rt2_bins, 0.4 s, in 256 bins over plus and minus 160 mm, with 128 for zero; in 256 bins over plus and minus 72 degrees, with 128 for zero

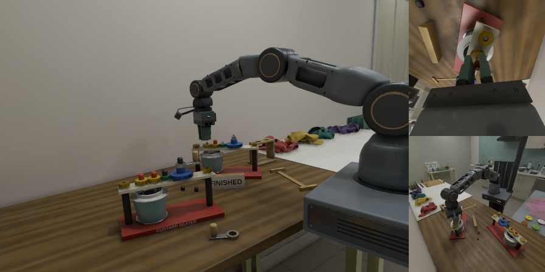R 686 -16 162, 0 0 -100, 93 -37 0, 14. Base. Camera -54 691 365, 71 -68 -19, -70 -71 -6

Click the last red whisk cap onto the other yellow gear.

0 128 128 125 128 128 128 236 128 128 128
